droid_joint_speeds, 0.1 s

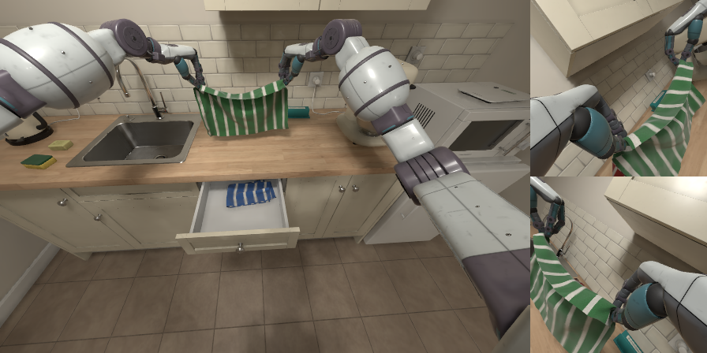R joints 89 29 -35 78 58 -62 -2, 972 -161 1217, 36 21 -91, 79 46 41, 0, tips 23 54 153, 30 74 154, 6 64 156. L joints 112 43 -77 74 92 -40 -7, 972 186 1219, 34 -25 -91, -74 53 -42, 0, tips 20 -46 154, 30 -62 155, 6 -62 153. Torso joints 482. Base. Head -5 45. Camera 196 -7 1447, 70 -6 -71, -9 -100 0

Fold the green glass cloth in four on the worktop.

[0.01, -0.01, -0.01, -0.02, 0.00, 0.00, 0.00, 1.00, 0.000, 0.000, 0.000, 0.000, 0.000, 0.000, 0.000, 0.000, 0.000, -0.01, 0.00, 0.02, 0.00, 0.00, 0.02, -0.02, 1.00, 0.000, 0.000, 0.000, 0.000, 0.000, 0.000, 0.000, 0.000, 0.000, 0.000, 0.000, 0.000, 0.00, 0.00, 0.00]
